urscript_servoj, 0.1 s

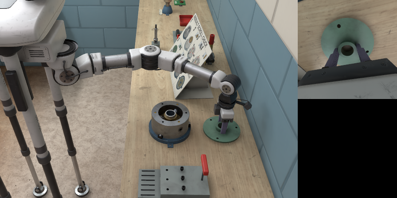R joints -21 91 92 57 89 89 144, 903 -85 28, 1 1 -100, 1 -100 -1, 54. Torso joints 622. Base. Camera 610 -1055 957, -2 78 -63, 100 2 0
servoj([-0.3647, 1.5876, 1.6055, 0.9893, 1.5458, 1.5499, 2.5091])
rq_move(131)
set_torso([0.622])
set_base([0.000, 0.000, 0.0000])

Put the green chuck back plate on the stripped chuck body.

servoj([-0.3742, 1.6205, 1.5888, 1.0074, 1.5283, 1.5787, 2.5005])
rq_move(162)
